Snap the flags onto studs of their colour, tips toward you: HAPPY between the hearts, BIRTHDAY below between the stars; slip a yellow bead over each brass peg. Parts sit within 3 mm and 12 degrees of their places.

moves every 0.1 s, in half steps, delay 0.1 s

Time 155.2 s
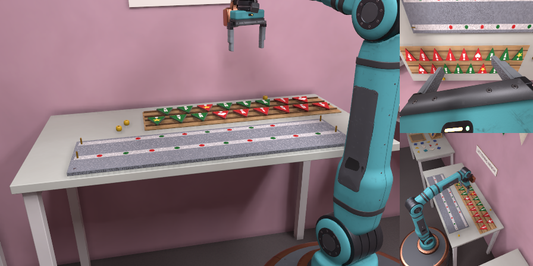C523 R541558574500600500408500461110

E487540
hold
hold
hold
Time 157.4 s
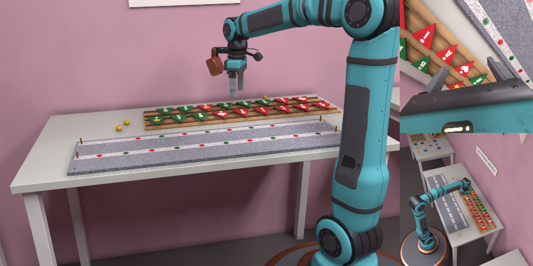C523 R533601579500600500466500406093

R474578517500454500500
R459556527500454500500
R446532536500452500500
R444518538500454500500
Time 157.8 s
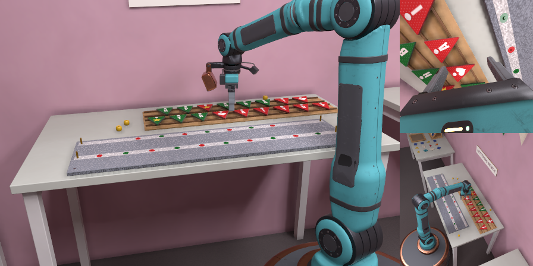C523 R528613582500600500492500400093

R453514530500456500500
R474510517500470502500
hold
R498498502500494502500
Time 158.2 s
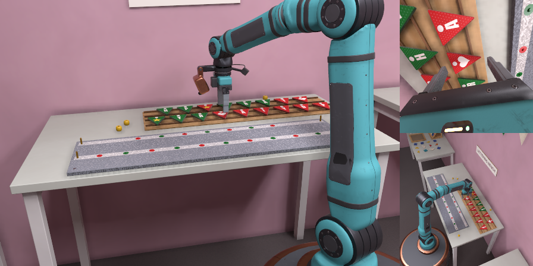C523 R521616588500600500515500401093

R500496500500498500500
hold
hold
R502516498
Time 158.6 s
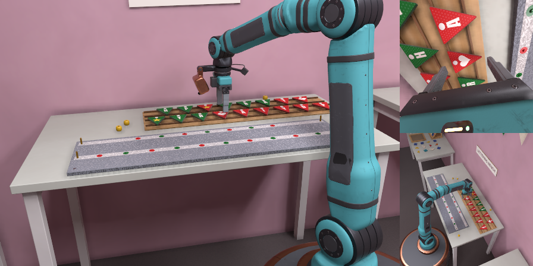C523 R521616588500600500516500401093

R502534498
R502544498
R500538500
R500524498
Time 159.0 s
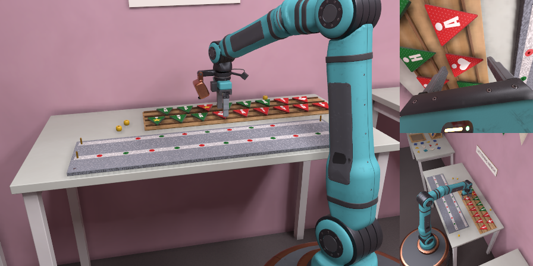C523 R521622588500600500516500401093

hold
hold
R502498500502500500460
R502498500500500500460
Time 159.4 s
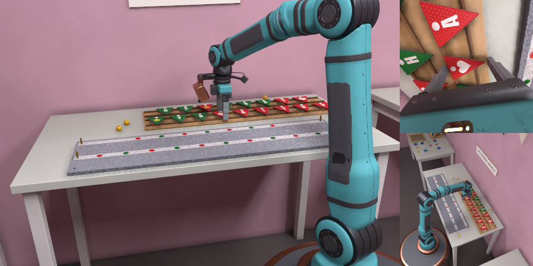C523 R521624588500600500516500401087

R502496498500500500460
R500496498500500500490
R500494498500500500490
R498478498500500500490
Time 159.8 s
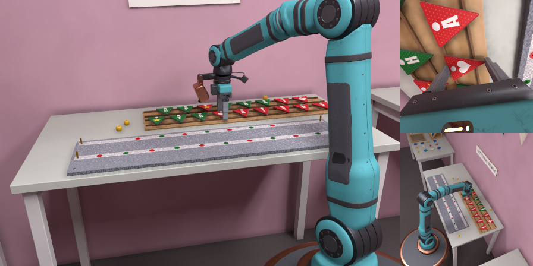C523 R521623588500600500516500401082

R493460493
R470446475
R441446452
R414460431
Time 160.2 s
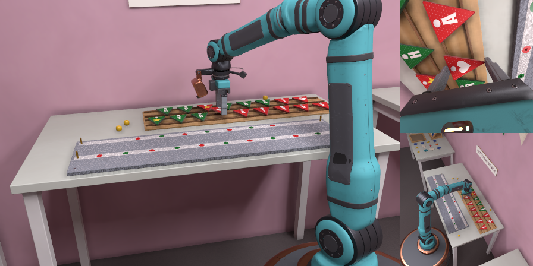C523 R518618586500600500516500401082

R400476419
R393490412
R391496411
R389498411500498502500
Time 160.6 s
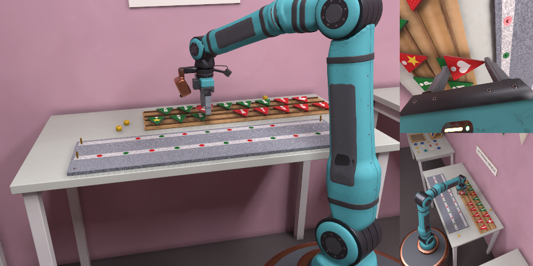C523 R500614571501600500516500401082

R389498411
R389498409
R389498410
R389498410
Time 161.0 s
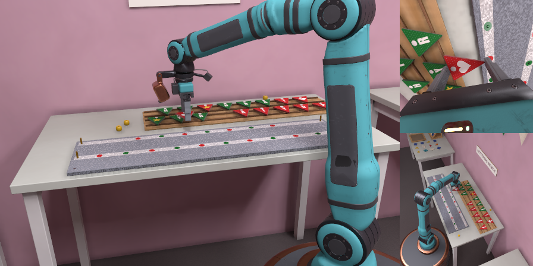C523 R481614557501600501517500401082

R388498410
R388500410
R390500410
R391502412
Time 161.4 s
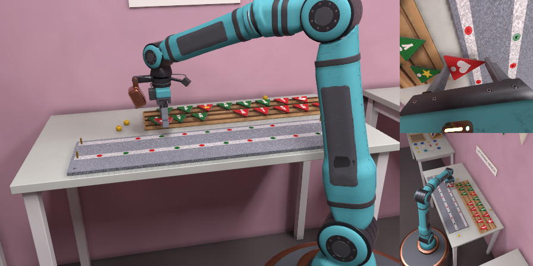C523 R465614544501600501517500401082

R397508415
R416518433
R441528451
R468524474
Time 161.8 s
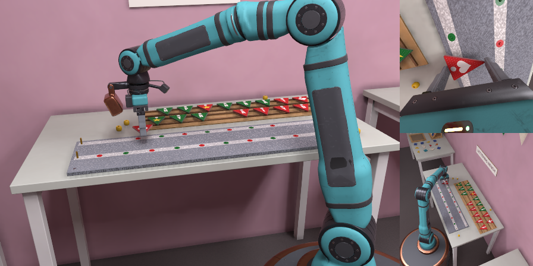C523 R449616531501600500517500401082

hold
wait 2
R502498498
hold
hold
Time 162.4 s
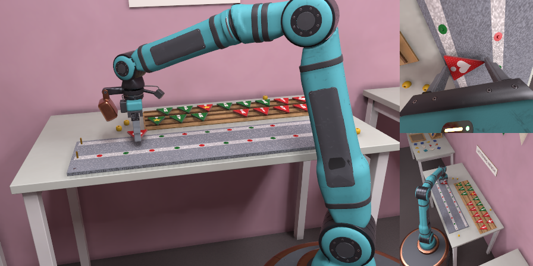C523 R446619529500600500517500401082

R502496498
R504494499
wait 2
R502496498
hold
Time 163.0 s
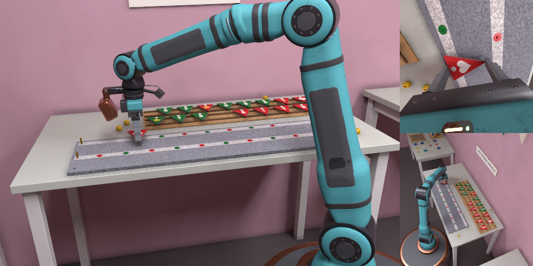C523 R446618529500600500517500401082

hold
R502508498
R502520500
R502526500
R502526500
R502526498498498500500
